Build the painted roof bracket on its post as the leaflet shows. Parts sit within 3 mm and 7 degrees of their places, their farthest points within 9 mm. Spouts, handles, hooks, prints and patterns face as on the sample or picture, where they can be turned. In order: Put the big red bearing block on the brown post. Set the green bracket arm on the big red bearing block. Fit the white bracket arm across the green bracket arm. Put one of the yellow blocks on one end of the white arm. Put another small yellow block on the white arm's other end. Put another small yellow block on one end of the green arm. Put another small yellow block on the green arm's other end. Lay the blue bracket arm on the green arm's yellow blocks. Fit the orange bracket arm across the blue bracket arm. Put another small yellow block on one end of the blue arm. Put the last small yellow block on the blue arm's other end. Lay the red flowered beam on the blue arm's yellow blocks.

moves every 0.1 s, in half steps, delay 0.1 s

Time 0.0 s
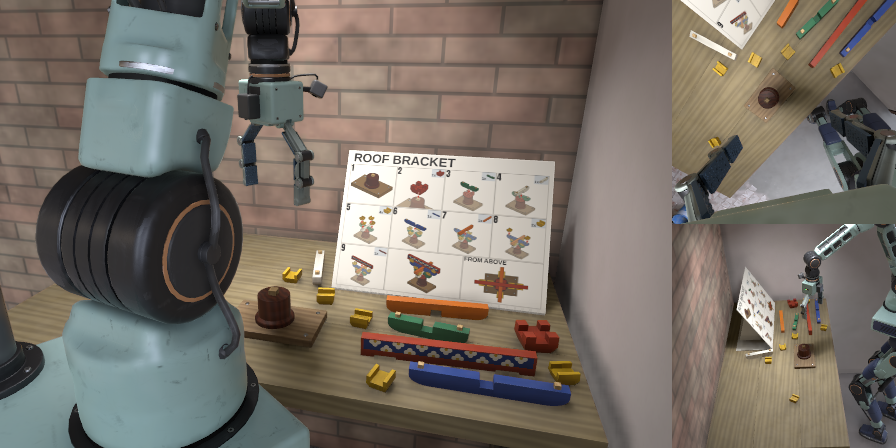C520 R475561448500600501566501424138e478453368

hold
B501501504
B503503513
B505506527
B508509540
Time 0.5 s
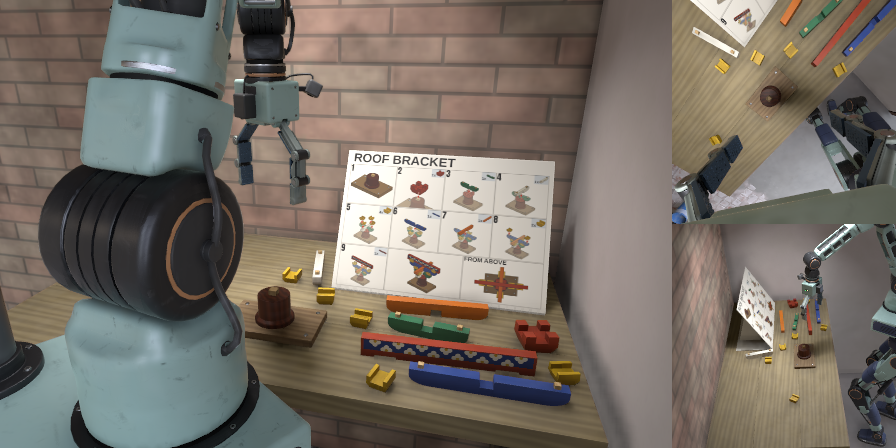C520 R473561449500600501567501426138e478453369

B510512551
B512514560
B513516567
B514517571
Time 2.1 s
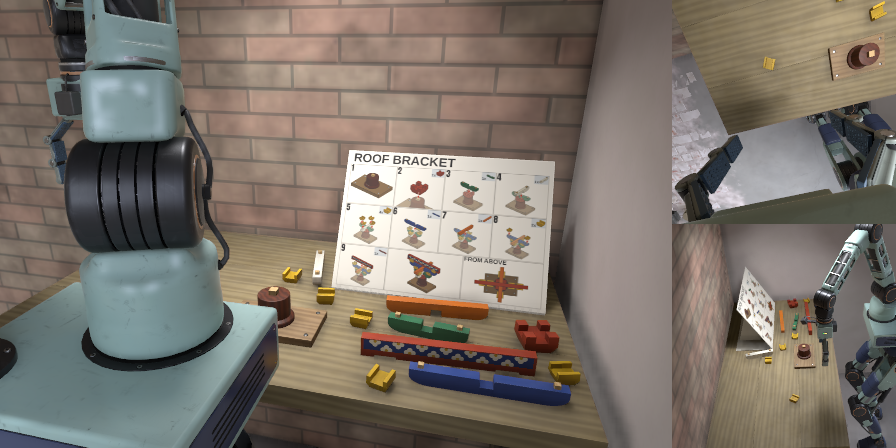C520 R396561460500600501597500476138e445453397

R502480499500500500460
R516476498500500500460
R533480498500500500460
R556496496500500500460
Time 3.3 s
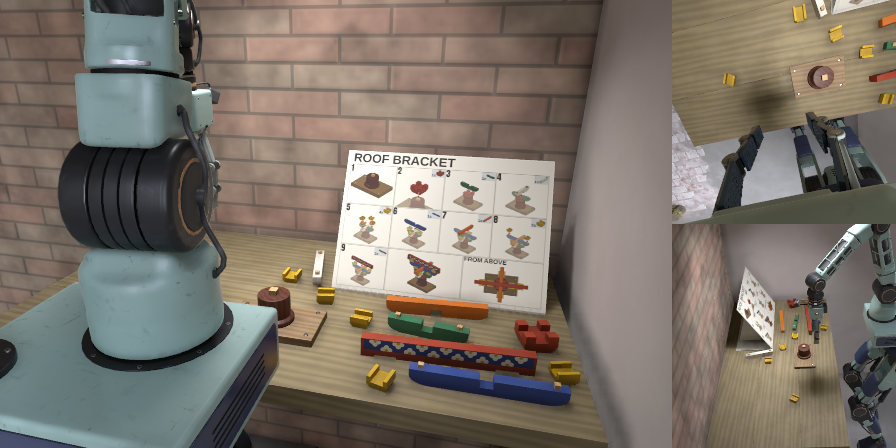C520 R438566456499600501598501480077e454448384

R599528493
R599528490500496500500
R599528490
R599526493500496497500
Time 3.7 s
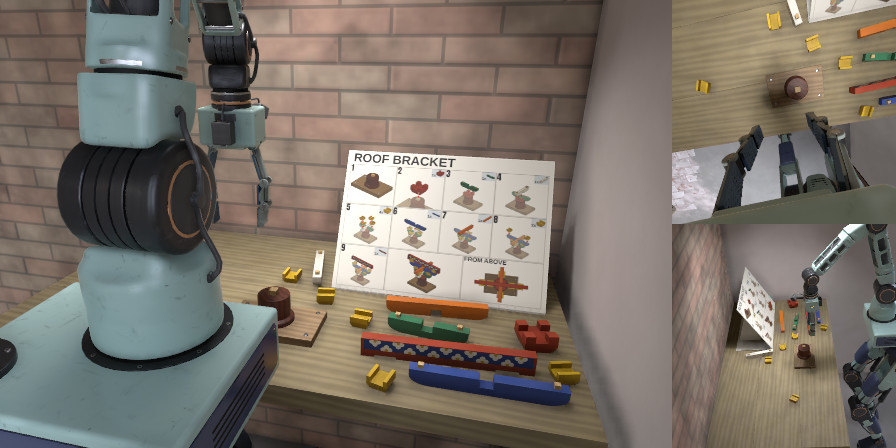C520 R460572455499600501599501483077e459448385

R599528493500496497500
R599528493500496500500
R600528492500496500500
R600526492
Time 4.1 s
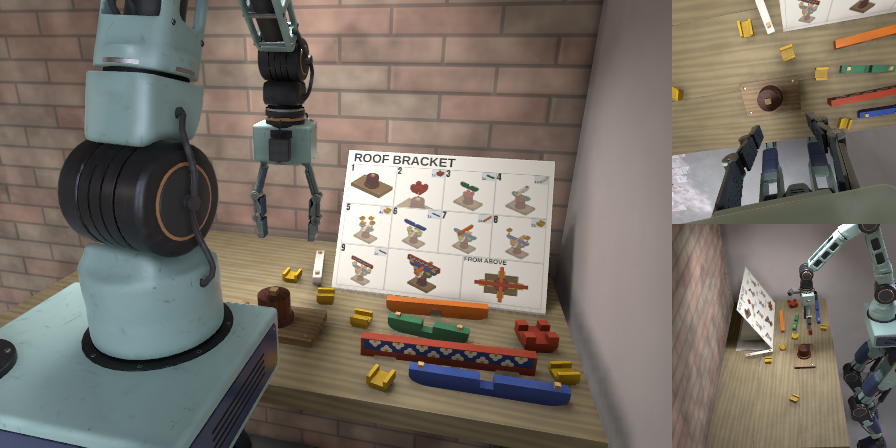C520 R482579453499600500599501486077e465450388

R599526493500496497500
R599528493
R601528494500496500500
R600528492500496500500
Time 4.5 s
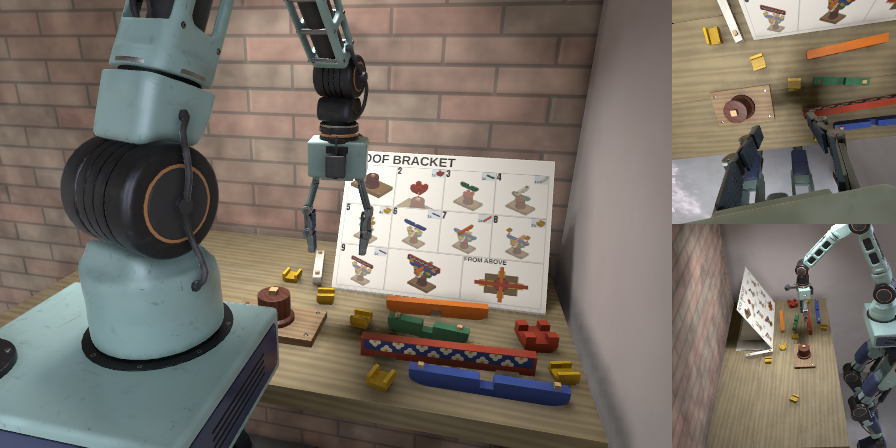C520 R501584452500600500599500489077e475454394

R597528492
R599528493500496497500
R600528492
R600528492502496499500
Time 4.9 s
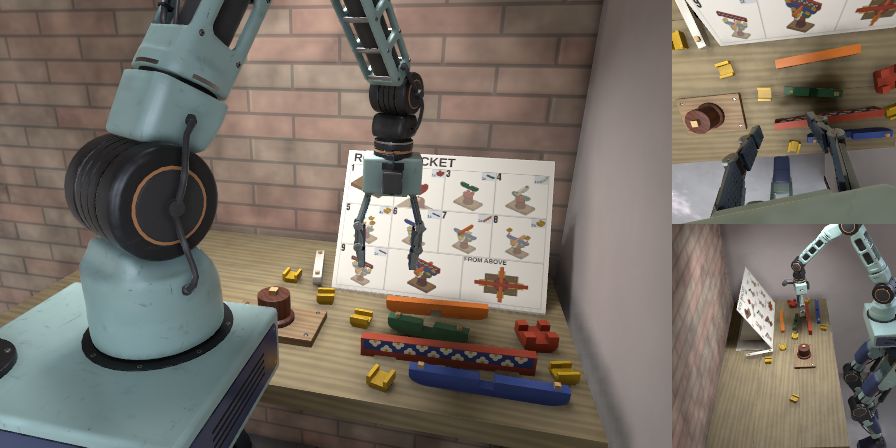C520 R526591450499600500600501492077e487460398

R599526493502496499500
R599526493
R600528492500496497500
R600528492
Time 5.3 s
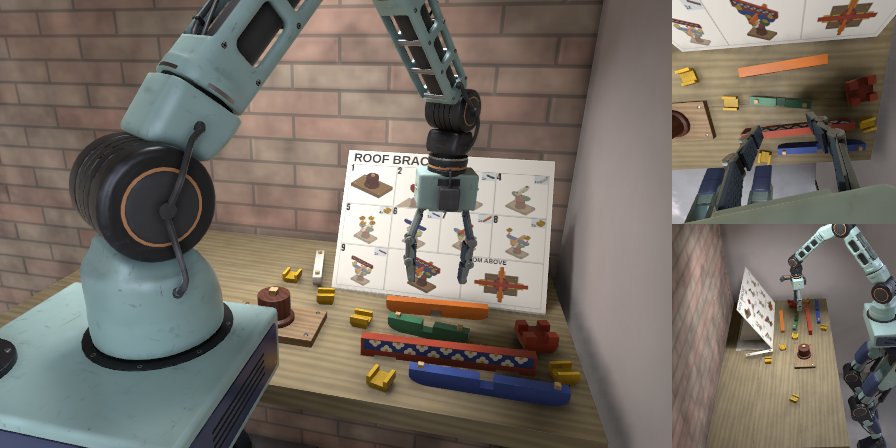C520 R545596448499600500600501494077e500468401

R599528493500496500500e563554499
R599528493
R600528492502498499500
R599528493
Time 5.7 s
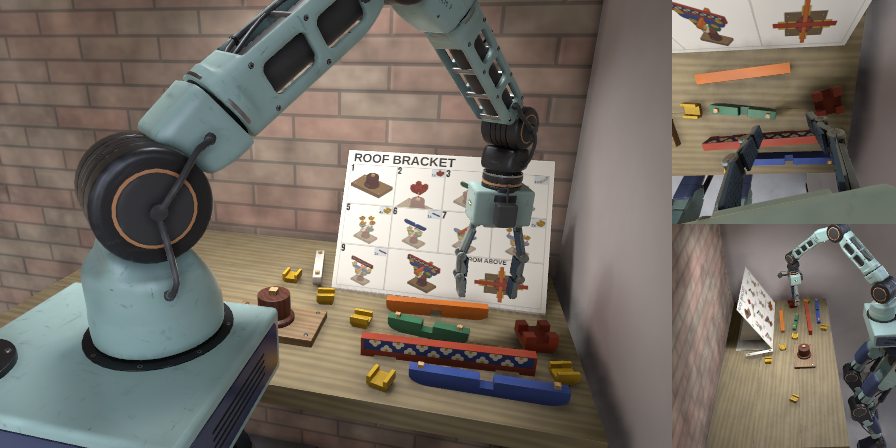C520 R570603446499600499600501498077e514480401

R594528494500498497500
R580530494500498497500
R556532496
R532528497
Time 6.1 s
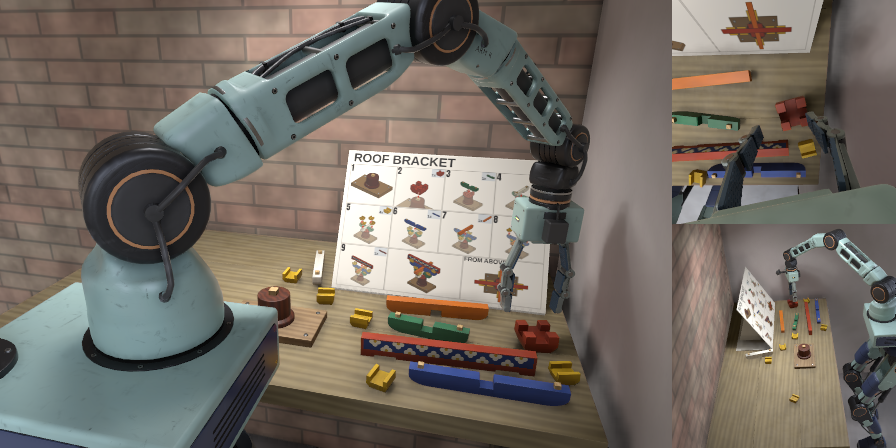C520 R588609445499600500600501499077e525496401

R513522501
R501512502
hold
R500500500
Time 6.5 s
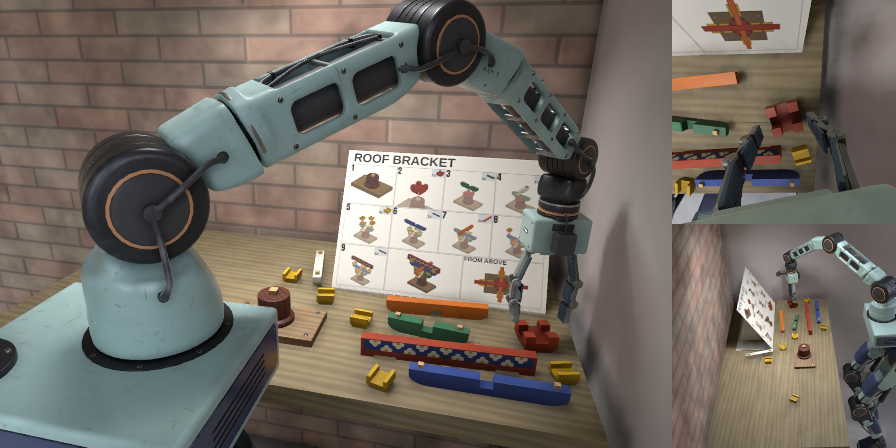C520 R592614444500600500600500499077e528502402

hold
hold
R501506502
R501514504
R501526504
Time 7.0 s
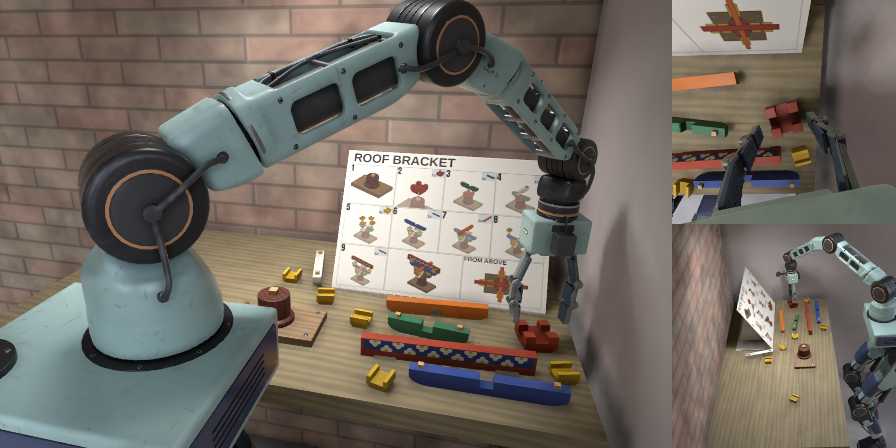C520 R592615445500600500600500499077e528502402

R502532503
R501536502
R500536500
R500526500
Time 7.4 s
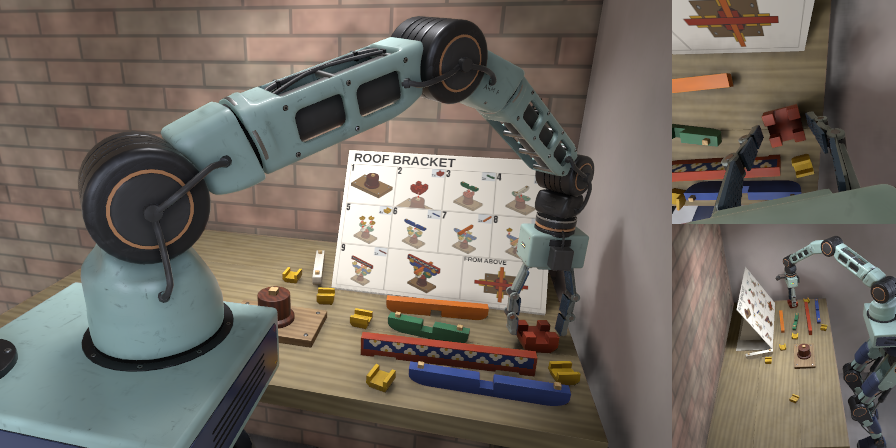C520 R592622445500600500600500499077e529506403

R500516500
R500508500
hold
hold
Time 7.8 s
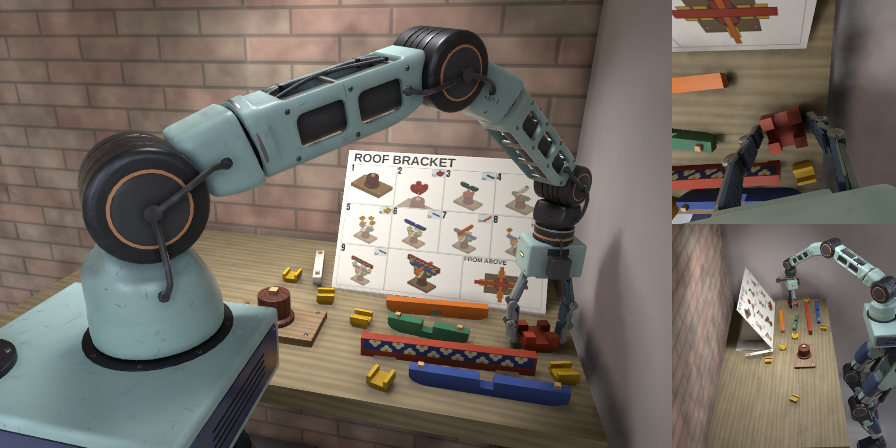C520 R592625445500600500600500499077e530509404

R500500500500498500473
hold
hold
hold
hold
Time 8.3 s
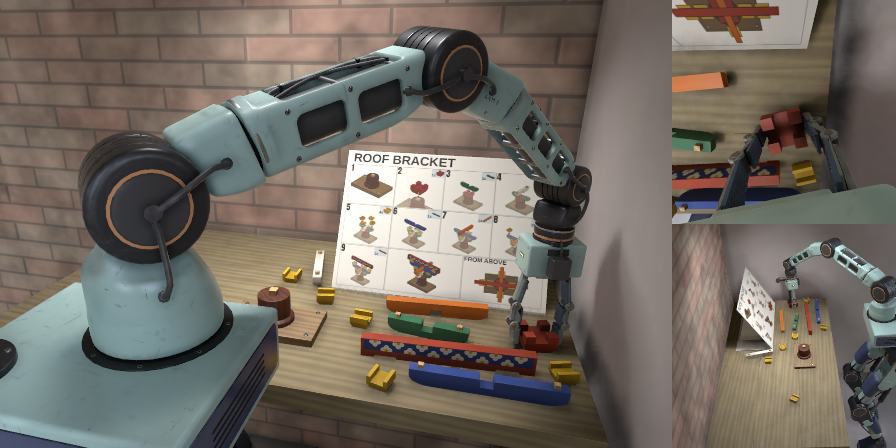C520 R592625445500600500600500500065e530509404

hold
R500498500
R500488500
R498476501
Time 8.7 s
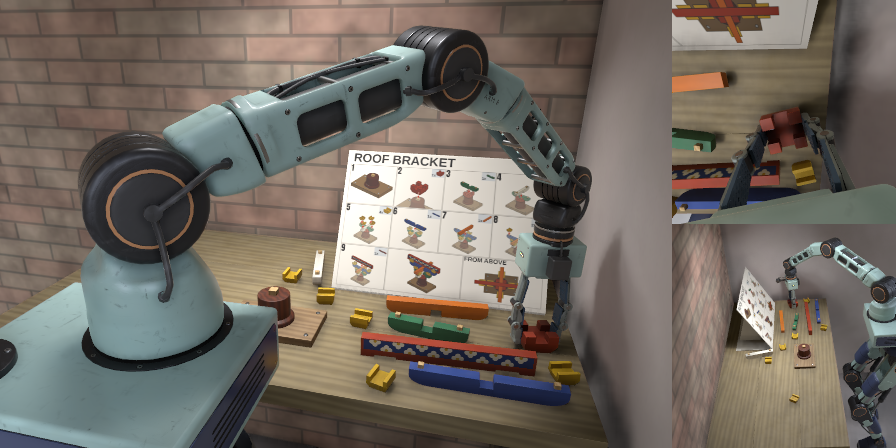C520 R592625445500600500600500500058e530509404

R488458501500496500500
R474448504500490500500
R444454508500482500500
R418470512498474501500
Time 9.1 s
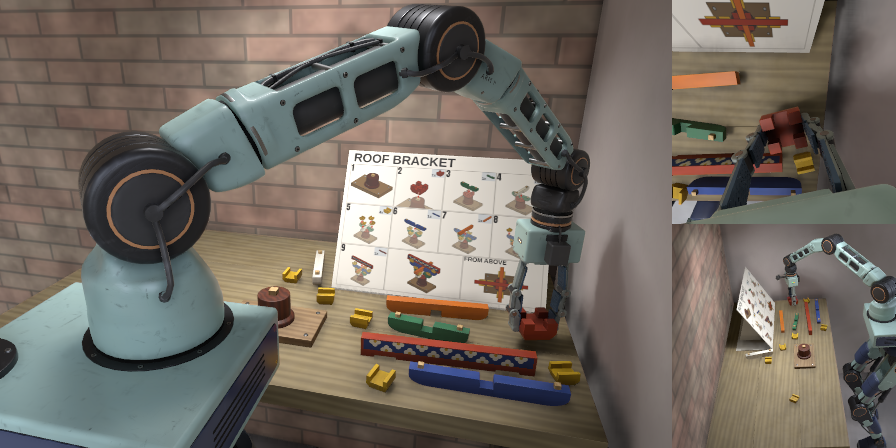C520 R591618446500600500600500502058e528501403

R403480513498468501500
R396482513500466503500
R395484512500464503500
R396484513500464500500
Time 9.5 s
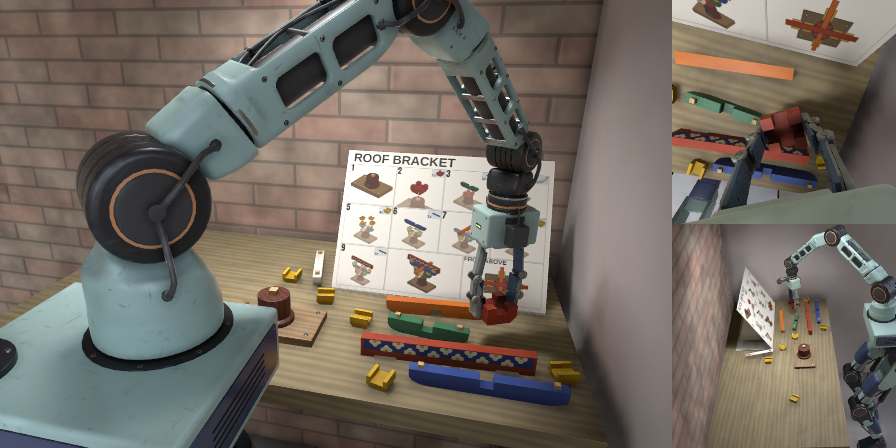C520 R569612448500600500597500526058e519486402

R394484514500464500500
R393484513500464503500
R396484513500466503500
R396484513498466501500
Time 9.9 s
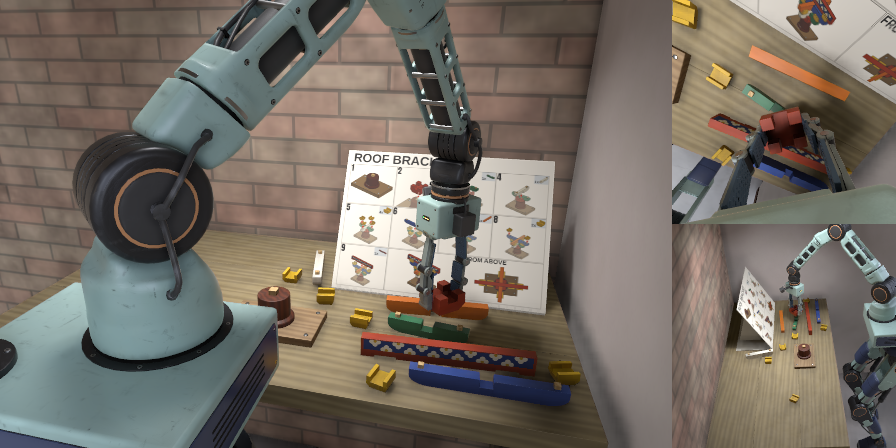C520 R549609451501600500588499548058e508475402

R396484513498464501500
R396486513500464503500
R398486512501466502500
R396484513500466500500
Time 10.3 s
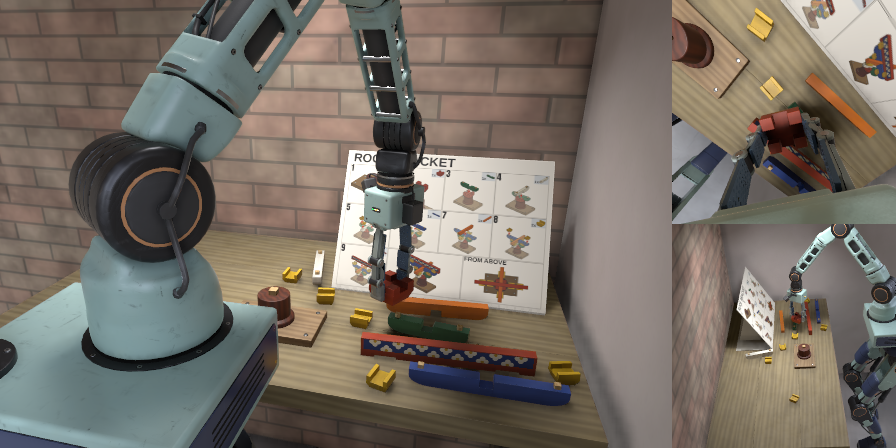C520 R523605454500600500569500573058e499468402

R394484514498464501500
R398484512498464501500
R398484512501464502500
R396484513501466502500
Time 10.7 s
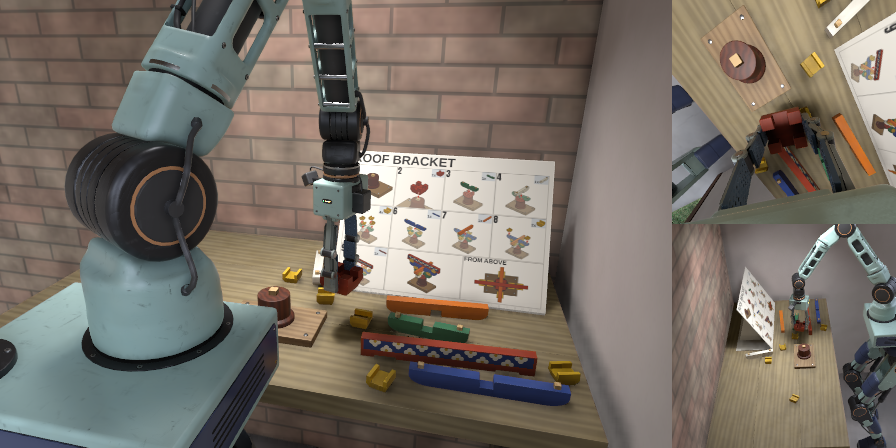C520 R500602457500600500547500588058e488463403

R399486514498472501500
R407488511498478501500
R427496508500486500500
R450508506
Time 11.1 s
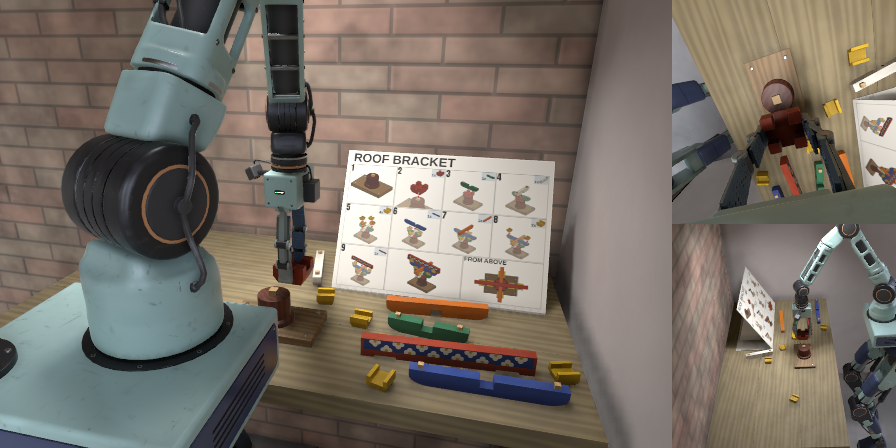C520 R478598460500600500526500596058e480460404

R471518504
R490520503
R498512501
hold
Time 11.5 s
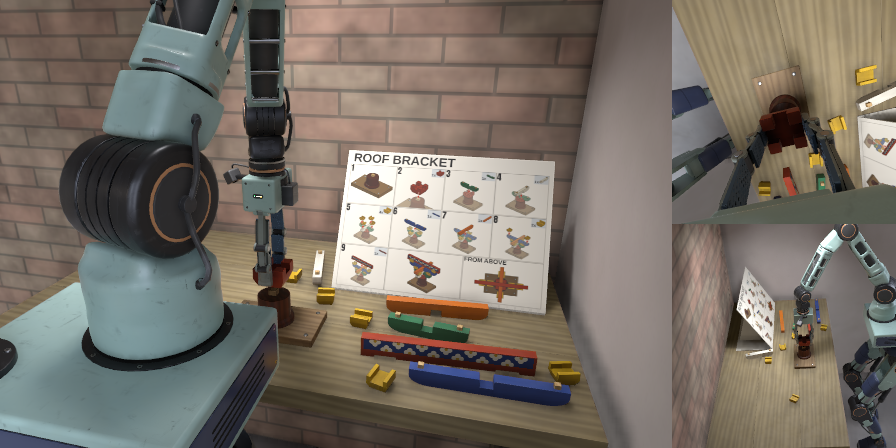C520 R470601461500600500524500597058e477461408

hold
R500502500
R500506500
R500512503
R498516504502500499500
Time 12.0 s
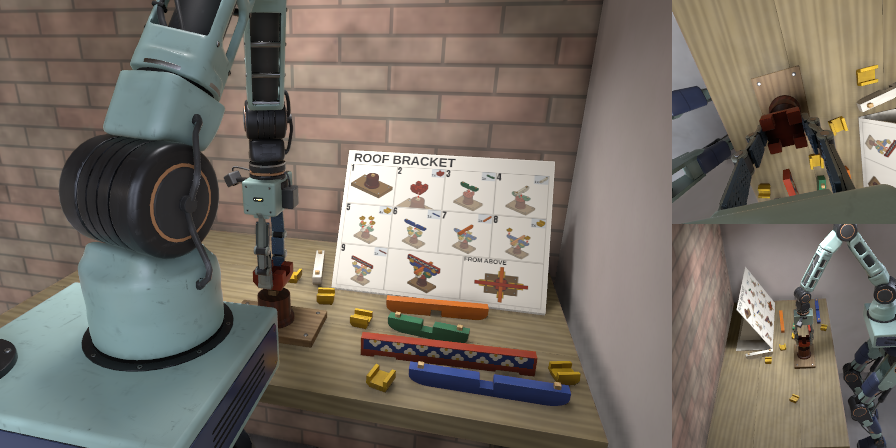C520 R470602461500600500524500597058e477462409

R498520504
R498520501
R500518500
R500518500
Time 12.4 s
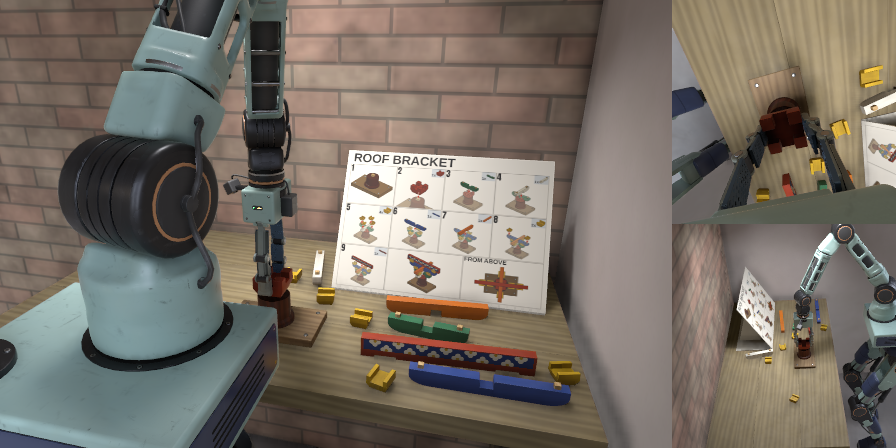C520 R470606461501600500524500597058e477464412

R500514500
R500516500
hold
hold
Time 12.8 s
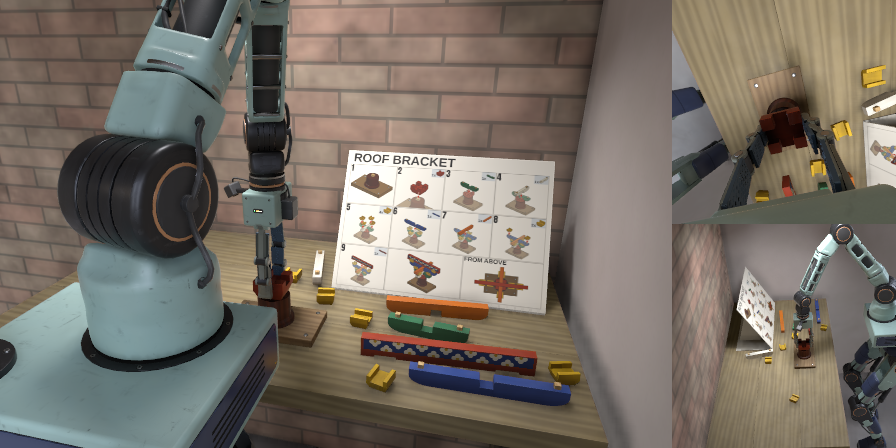C520 R470608461501600500524500597058e477465413

R500510500
R500504500500500500515
hold
hold
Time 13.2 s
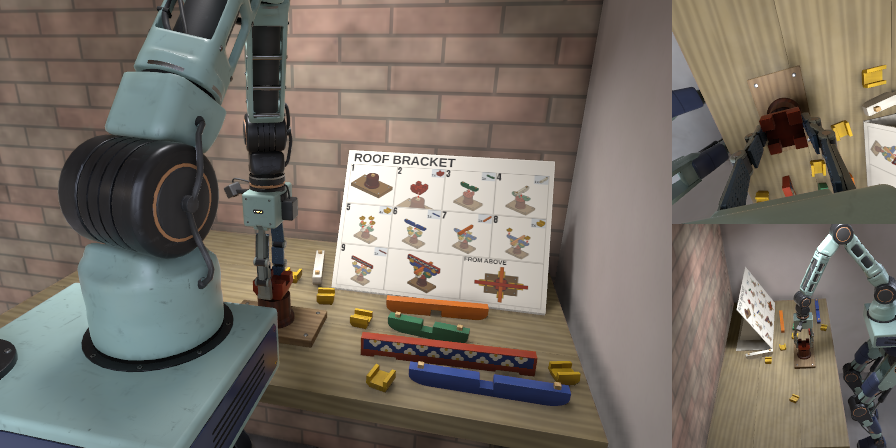C520 R470608461500600500524500597061e477465413

hold
R500496500
R500490500
R502480499
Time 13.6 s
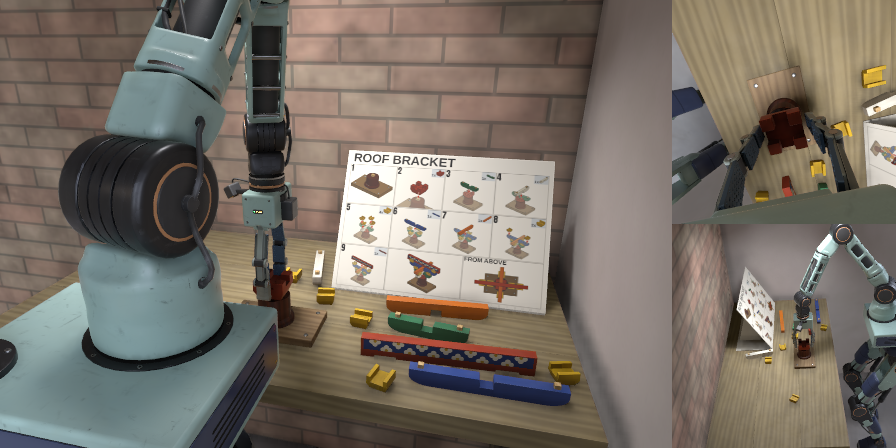C520 R470608461501600500524500597073e477465413

R504462499500502500500
R510446500500502500466
R529448499500504500500
R551462495500504500500
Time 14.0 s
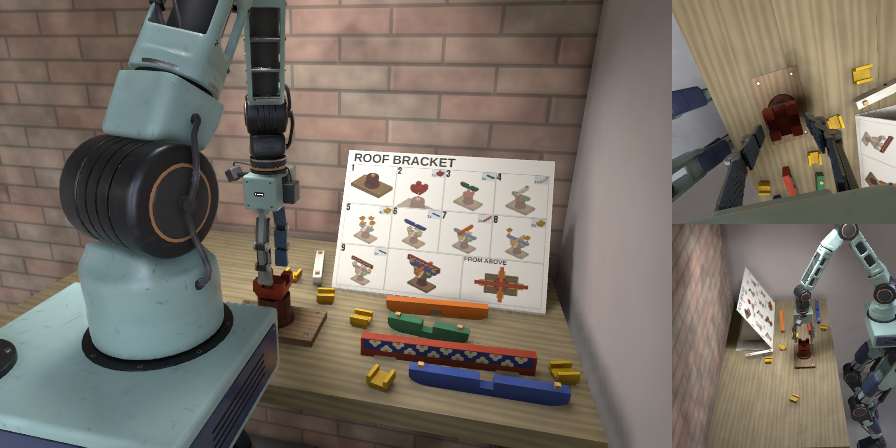C520 R471600461501600500525499597072e477461407

R571484493500506500500
R589502493500506500500
R595514491498506501500
R597518492498506501500
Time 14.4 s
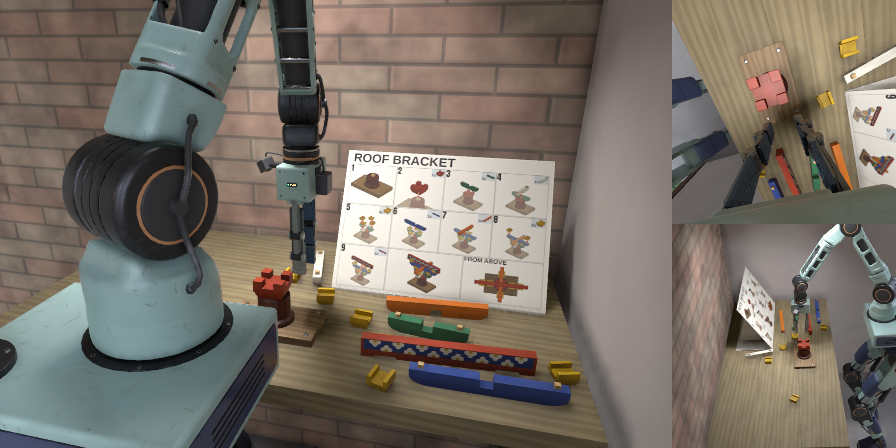C520 R488596460501600500529500596039e482459402

R597516492500506500500
R597516492502506499500
R595516491502506499500
R595516491500506500500
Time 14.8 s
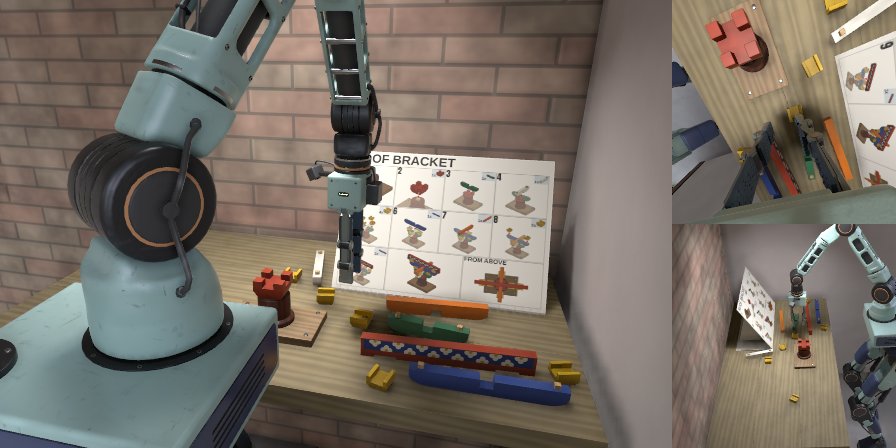C520 R510599458500600500534500594039e493464401

R597516492500506500500
R593518492500506500500
R576524492
R560532494
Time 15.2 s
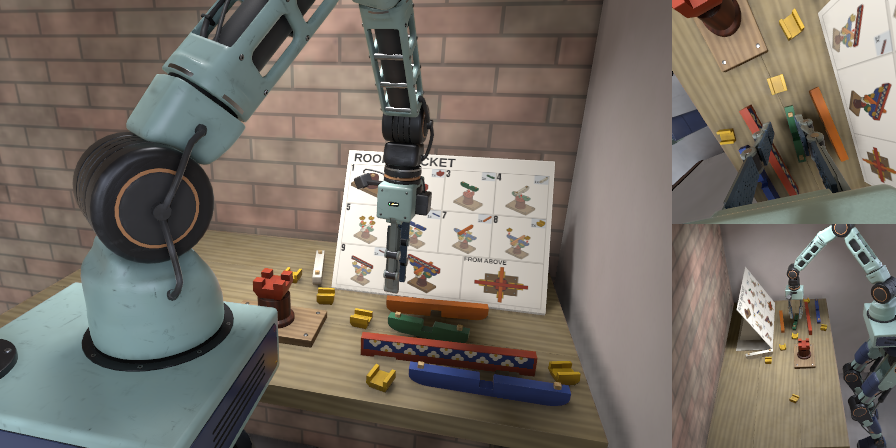C520 R530603456499600500538501593039e504470400

R539540496
R522542499
R507534500
R501524502
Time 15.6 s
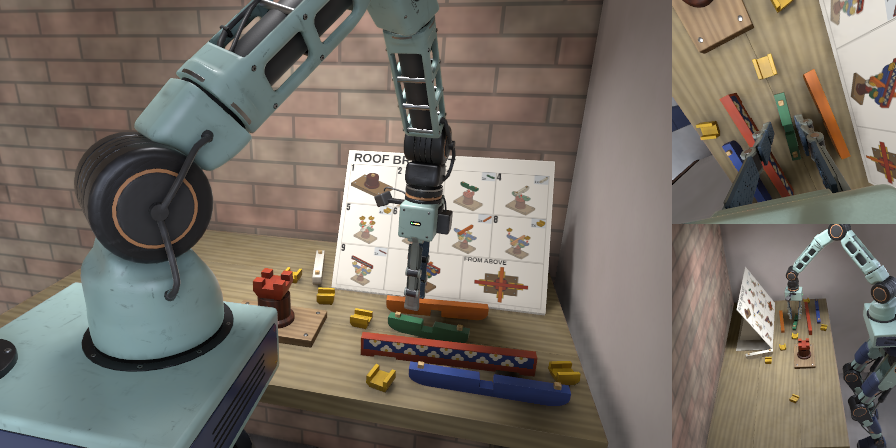C520 R538612455499600500538501593039e510477402

R500512500
hold
hold
hold
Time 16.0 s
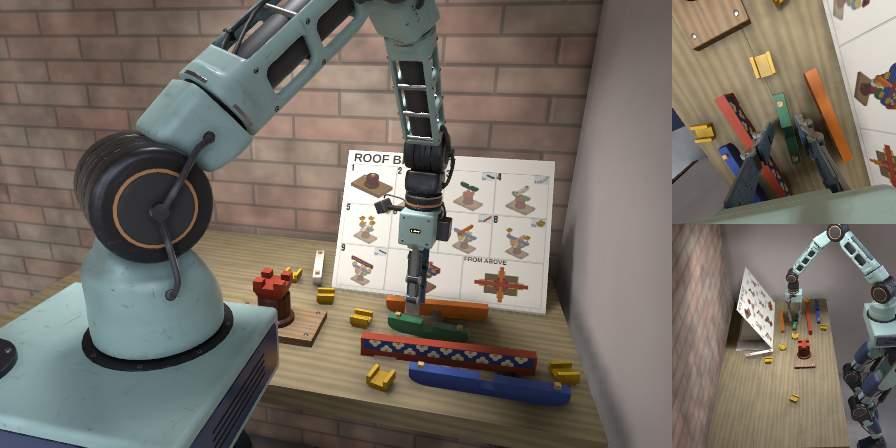C520 R538614455500600500538500593039e511479403

R498508501
R498518504
R498532504500502500500
R498538504
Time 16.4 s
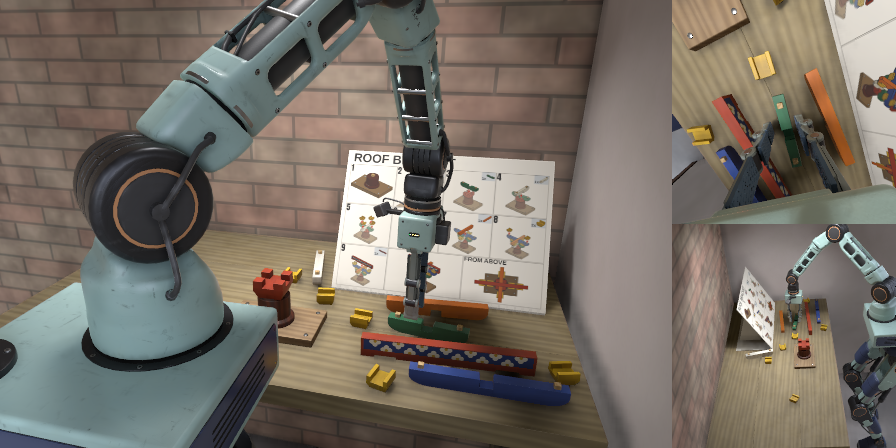C520 R538616455500600500538500593039e512480404

R498534501
R500522500
R500510500
hold
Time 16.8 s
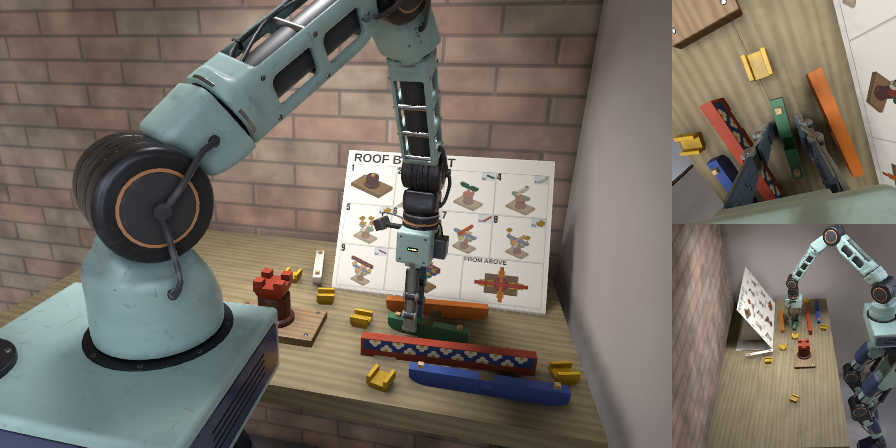C520 R538623456500600500538500592039e514484407

R500500500
R500500500500500500473
hold
hold
hold
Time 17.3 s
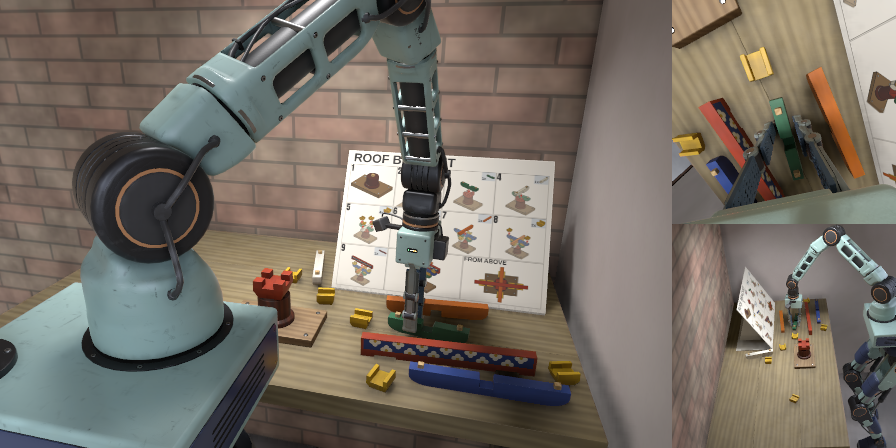C520 R538623456500600500538500592029e514484407

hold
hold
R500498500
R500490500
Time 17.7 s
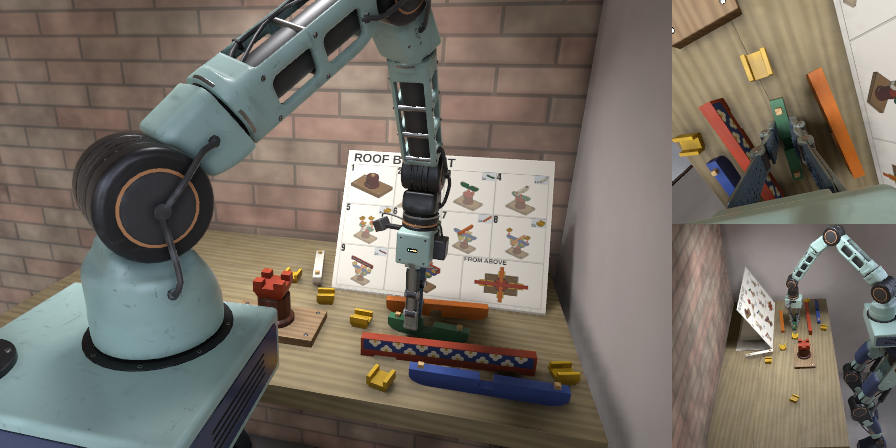C520 R537623456500600500538500592020e514484407

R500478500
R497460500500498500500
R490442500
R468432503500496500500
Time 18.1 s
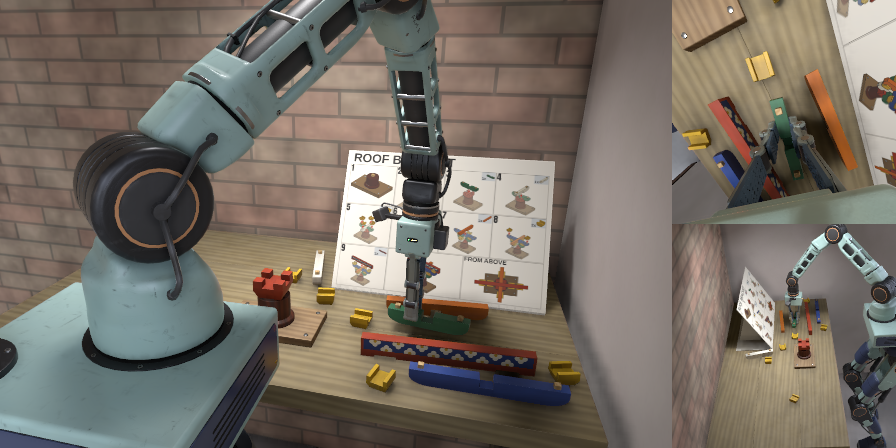C520 R537617456500600500538500593020e512481405

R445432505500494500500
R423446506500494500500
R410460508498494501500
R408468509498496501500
